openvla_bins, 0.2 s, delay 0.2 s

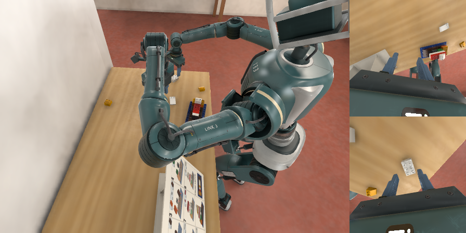R 4 -273 1158, -2 61 79, -64 -61 46, 50. L -56 -82 709, -1 60 80, 65 -60 46, 50. Base. Camera 815, 2 -61 -79

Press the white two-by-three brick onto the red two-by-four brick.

128 129 129 129 126 126 117 128 128 128 128 128 128 117 128 128 128
